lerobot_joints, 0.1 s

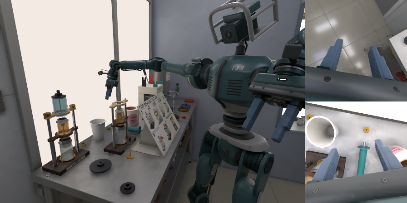R joints 116 74 -117 74 -91 77 26, 492 -583 259, 23 -15 -96, -45 -89 4, 66. L joints 82 83 -55 130 -100 87 47, 420 332 366, 58 0 -81, 1 -100 0, 48. Torso joints 495. Base. Camera 771 497 508, -48 -84 -26, -87 49 0
{"right_j1.pos": 116.3, "right_j2.pos": 74.1, "right_j3.pos": -117.3, "right_j4.pos": 73.9, "right_j5.pos": -91.4, "right_j6.pos": 76.7, "right_j7.pos": 25.8, "right_grip.pos": 60, "left_j1.pos": 81.8, "left_j2.pos": 82.6, "left_j3.pos": -55.1, "left_j4.pos": 130.3, "left_j5.pos": -99.7, "left_j6.pos": 86.9, "left_j7.pos": 46.6, "left_grip.pos": 43, "t1.pos": 494.7, "forward.pos": 0.0, "left.pos": 0.0, "turn_left.pos": 0.0}

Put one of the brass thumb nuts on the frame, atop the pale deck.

{"right_j1.pos": 115.5, "right_j2.pos": 74.4, "right_j3.pos": -121.3, "right_j4.pos": 71.5, "right_j5.pos": -92.5, "right_j6.pos": 70.6, "right_j7.pos": 32.7, "right_grip.pos": 46, "left_j1.pos": 81.9, "left_j2.pos": 82.5, "left_j3.pos": -55.0, "left_j4.pos": 130.2, "left_j5.pos": -99.6, "left_j6.pos": 87.1, "left_j7.pos": 46.6, "left_grip.pos": 43, "t1.pos": 493.3, "forward.pos": 0.0, "left.pos": 0.0, "turn_left.pos": 0.0}
